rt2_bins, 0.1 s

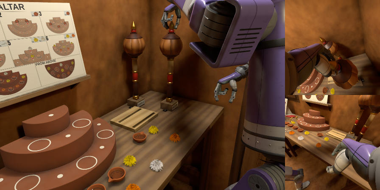R 286 -93 166, -30 29 -91, 69 72 0, 28, tips 15 17 124, 15 77 126, 6 43 75, -10 40 66. L 616 17 484, 0 0 -100, -65 -76 0, 30, tips 15 -24 125, 24 -69 125, 7 -69 125, -10 -40 66. Base. Camera -428 598 562, 87 -34 -37, -37 -93 -2

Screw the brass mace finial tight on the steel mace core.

0 128 128 128 128 128 128 182 128 128 128 128 128 128 128 128 128 128 128 128 128 128 128 128 128 128 176 128 128 128 128 128 128 128 128 128 128 128 128 128 128 128
